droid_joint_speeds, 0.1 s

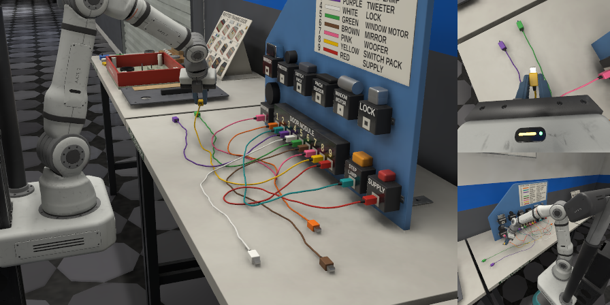R joints -21 9 113 36 41 -72, 509 262 118, 19 49 -85, 93 -37 0, 17. Torso joints 365. Base. Camera 36 -1516 604, 29 90 -34, 95 -31 -1

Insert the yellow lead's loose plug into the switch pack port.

[0.37, -0.19, 0.00, -0.21, 0.00, 0.53, 1.00, 0.000, 0.000, 0.000, 0.00]
